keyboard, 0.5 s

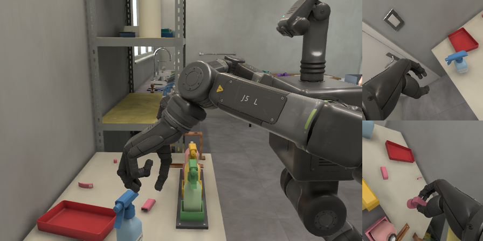R -42 315 1104, -9 97 23, -93 0 -36, 13, tips 14 32 124, 24 59 125, 6 61 125, -10 43 56, -22 42 51. L -64 273 534, 0 100 0, 100 0 -3, 27, tips 15 -26 125, 24 -68 126, 6 -68 125, -10 -41 66, -21 -39 59. Base. Camera 564, 0 26 97, 100 0 0

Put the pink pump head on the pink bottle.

R> x13 B -49 -34 0.3
